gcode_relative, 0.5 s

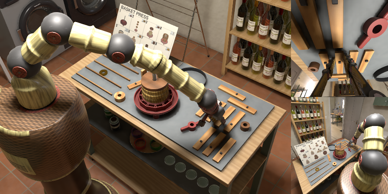R 460 -662 40, 46 -9 -89, 21 98 1, 29. Base. Camera -622 -974 1315, 59 39 -71, 49 -87 -7

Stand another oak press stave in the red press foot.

G91 G1 X-15.3 Y37.9 Z78.9 A14.3 B9.9 C-9.7 S19.9
